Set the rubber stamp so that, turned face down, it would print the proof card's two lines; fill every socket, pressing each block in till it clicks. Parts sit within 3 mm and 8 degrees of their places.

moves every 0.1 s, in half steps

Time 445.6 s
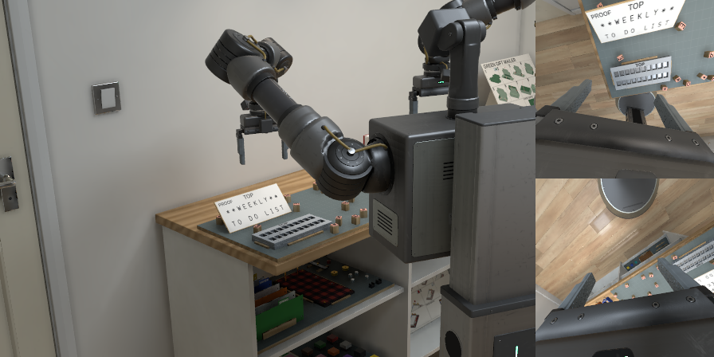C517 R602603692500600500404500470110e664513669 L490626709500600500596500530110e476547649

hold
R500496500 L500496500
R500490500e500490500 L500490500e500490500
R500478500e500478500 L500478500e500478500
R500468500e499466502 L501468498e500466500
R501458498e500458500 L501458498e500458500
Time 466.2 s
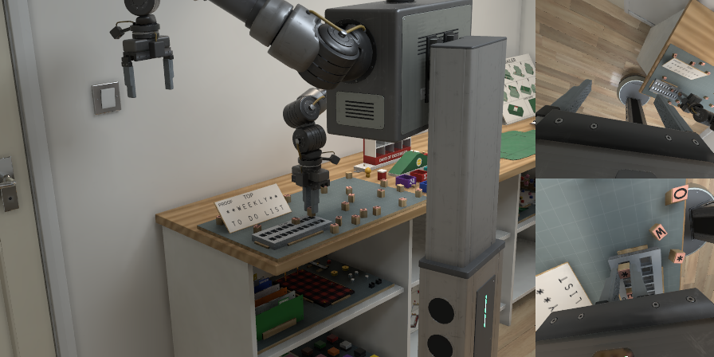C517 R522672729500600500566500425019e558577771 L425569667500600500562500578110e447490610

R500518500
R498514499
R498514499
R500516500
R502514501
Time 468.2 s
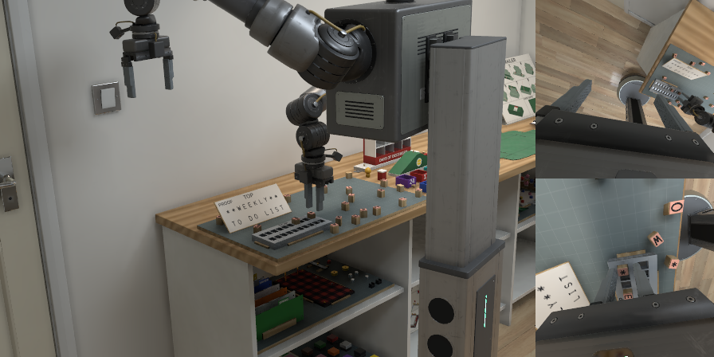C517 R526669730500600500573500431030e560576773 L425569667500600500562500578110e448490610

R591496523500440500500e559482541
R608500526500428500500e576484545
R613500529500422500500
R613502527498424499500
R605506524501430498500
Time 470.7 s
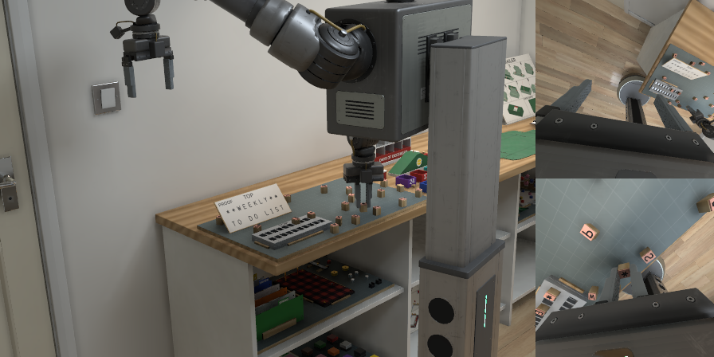C517 R561671739500600500600500509019e591575785 L425569667500600500562500578110e447490610

R466448489498520499500
R431470480498542499500
R401488471500562500500
R381500462500574500500
R375500460500578500500
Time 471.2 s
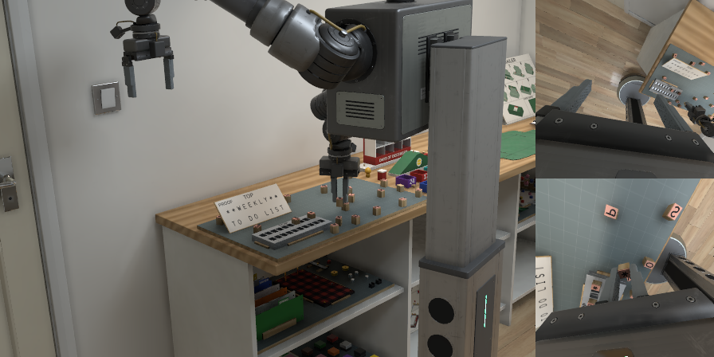C517 R541666732500600500594500466019e572572781 L425569667500600500562500578110e448490610

R378502462500578500500
R386504465500574500500
R413506472500558500500
R443508480500538500500
R474506492502518501500e480500486
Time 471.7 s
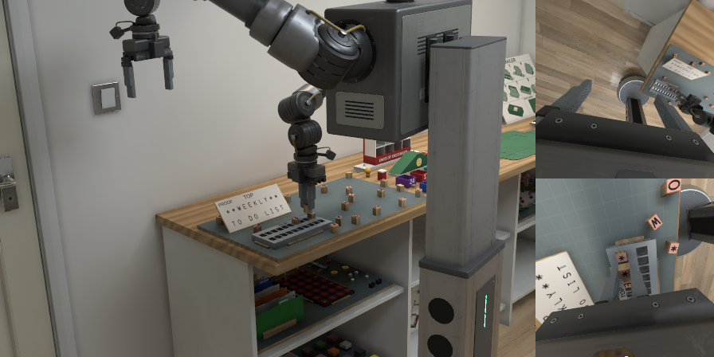C517 R519668725501600500567499426019e554575769 L425569667500600500562500578110e447490610

hold
hold
hold
hold
R500512500
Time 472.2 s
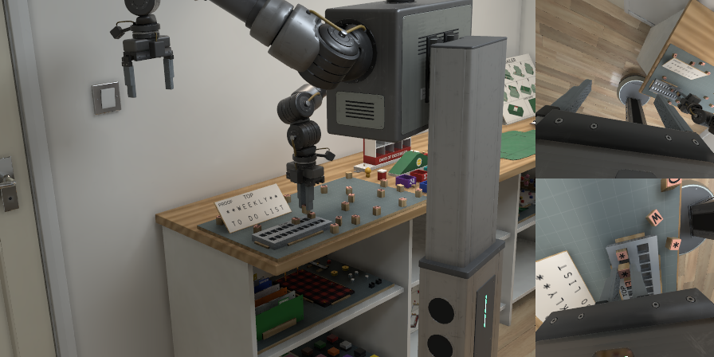C517 R518668726500600500566500425019e553574769 L425569667500600500562500578110e448490610

R502526501
R503530499
R502526501
R498518499
R498514499
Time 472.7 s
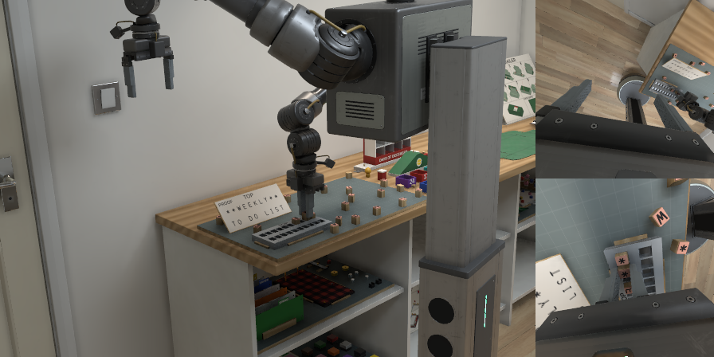C517 R518674725500600500566500425019e553578767 L425569667500600500562500578110e448490610

R500516500
R500516500
R500514500
R500516500
R500518500
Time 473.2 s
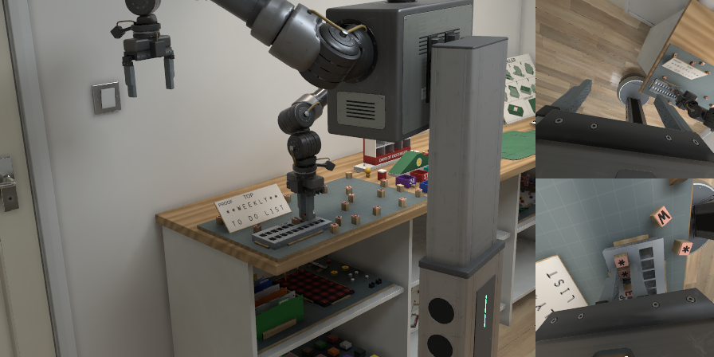C517 R518675725500600501566500425019e553579767 L425569667500600500562500578110e447490610

hold
hold
R502510501498500499510
R502502501498500499511
hold
R498492499
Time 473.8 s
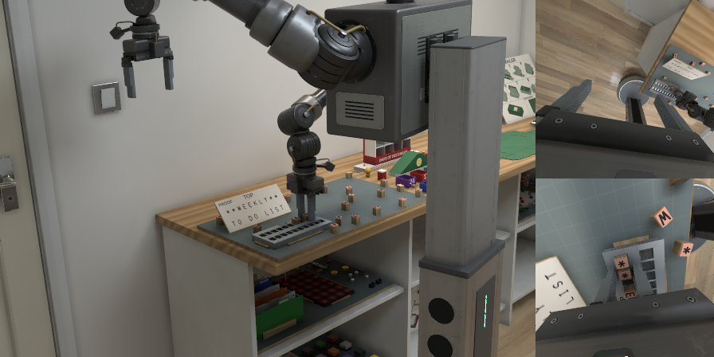C517 R518676726501600500566499425030e554580767 L425569667500600500562500578110e448490610

R501480498
R498466499501498503500
R492466497501488503500
R482476495500474500500
R463488487499446497500
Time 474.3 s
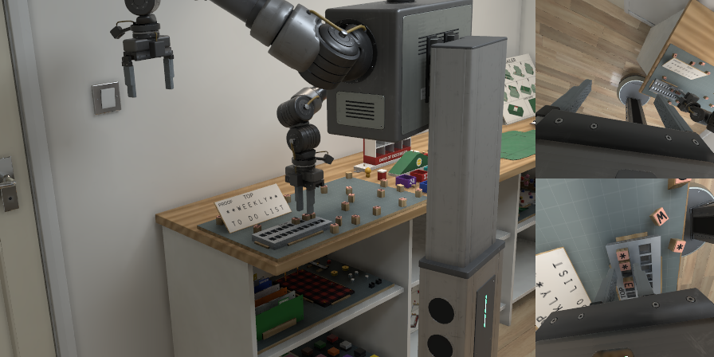C517 R517670725500600500572500431030e552576768 L425569667500600500562500578110e448490610

R448494481501424498500e448476467
R438498474500406500500e441472459
R434498476500402500500e441472455
R434500476500400500500e445474453
R435500477499402502500e446472451
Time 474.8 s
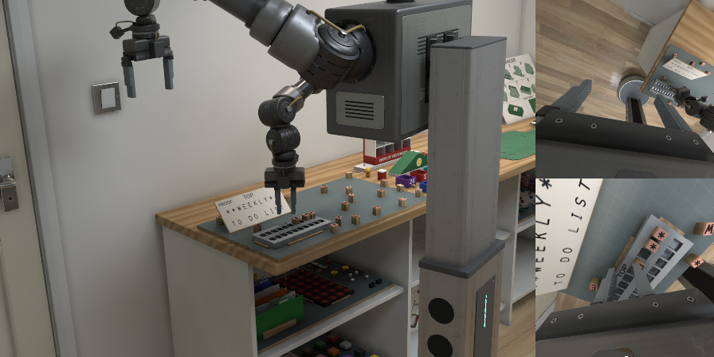C517 R502669720501600500600499497030e539570758 L425569667500600500562500578110e448490610

R435500477499400502500
R435500477500400500500
R435502475502402501500
R441504476500408500500
R454506483500430500500
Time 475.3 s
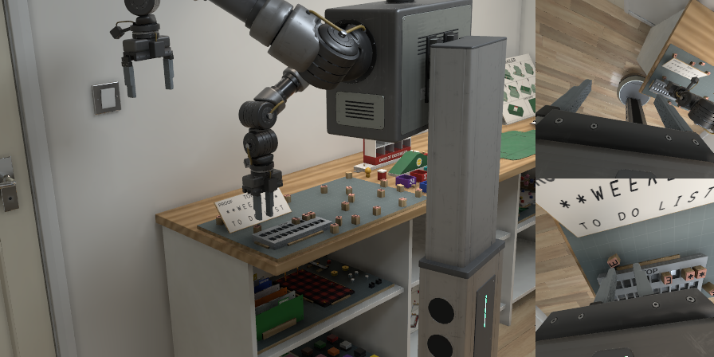C517 R488670715500600500575500566030e527564743 L425569667500600500562500578110e448490610

R470506491500454500500
R486506495499478502500
hold
R502500501
hold
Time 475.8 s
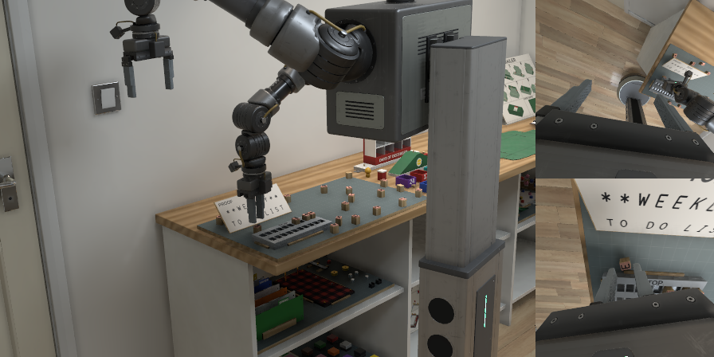C517 R483671713500600500553500585030e524564739 L425569667500600500562500578110e448490610

hold
R500516500502496501500
R502530501502494501500
R502536501500494500500
R501528503
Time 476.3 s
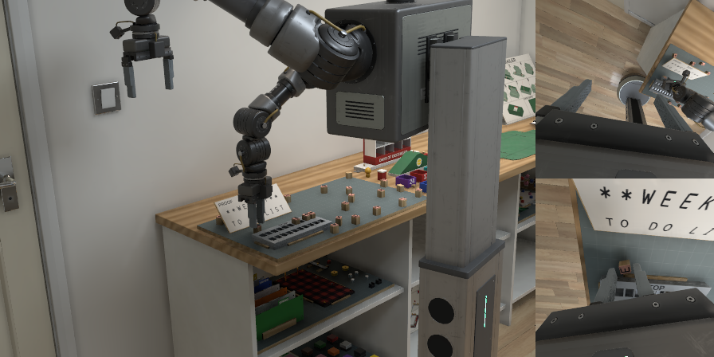C517 R483675713500600500551500586030e524567737 L425569667500600500562500578110e448490610

R500518500e505522496
R501510498500500500480e506518499
hold
hold
hold
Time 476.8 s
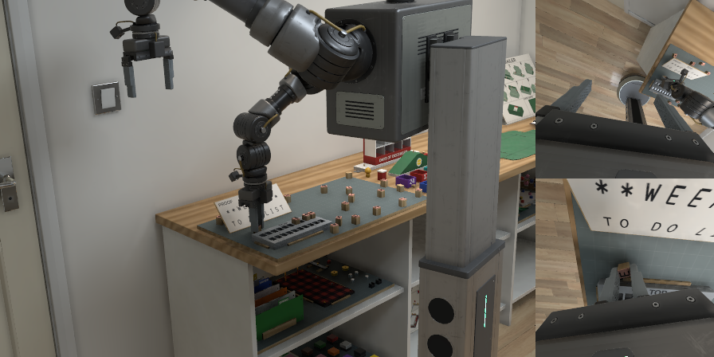C517 R483678713500600500550500586019e525570737 L425569667500600500562500578110e448490610

hold
hold
R500496500
R500472500
R502448501500498500500
R508440503500488500500
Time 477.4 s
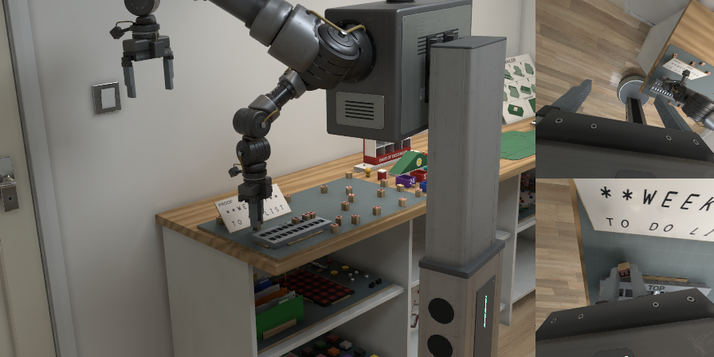C517 R483673713500600500550500587019e525567739 L425569667500600500562500578110e448490610

R520450502500472500500
R537470503500444500500
R554488506500418500500
R566500506500402500500e521482541
R570500507500396500500e523490540
